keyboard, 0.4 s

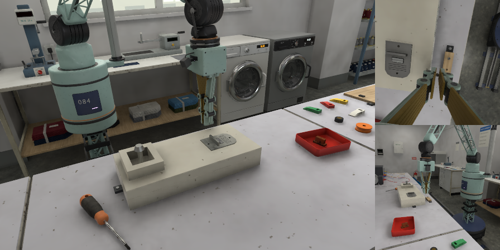R 49 369 782, 1 100 0, -43 1 90, 7. Camera 461, -2 45 89, 100 5 0

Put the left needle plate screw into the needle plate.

> d41 r31 s66 x7
